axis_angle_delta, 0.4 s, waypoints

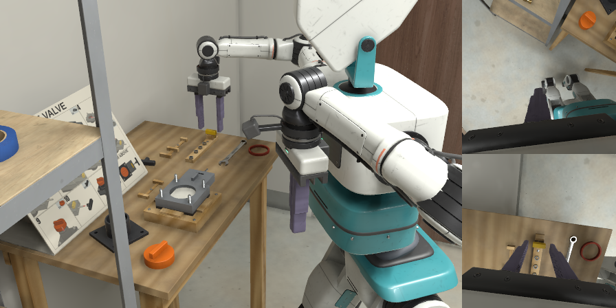R 271 -599 56, 0 0 -100, -79 61 0, 56. L 280 230 228, 0 0 -100, 0 -100 0, 0. Base. Camera 583 1008 804, -20 -86 -46, -97 24 -2

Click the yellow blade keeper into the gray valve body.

right position: 0.0 0.1 -1.3; rotation: -0.14 -0.96 0.23 0.1; gripper: 1.6
left position: 0.0 0.0 -0.1; rotation: 0.17 -0.98 -0.05 0.1
base: 0.0 0.0 0.0
